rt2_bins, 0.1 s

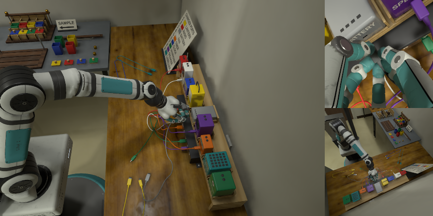R 682 221 110, 64 -1 -77, -77 0 -64, 12, tips 0 -23 147, 11 -4 150, 5 8 148, -6 8 147, -12 -4 149. Base. Camera 511 -348 906, 8 62 -78, 99 -12 1

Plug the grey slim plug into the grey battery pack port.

0 132 128 127 128 125 128 255 128 128 128 128 128 128 128 128 128 128 128 128 128 128 128 128 128 128
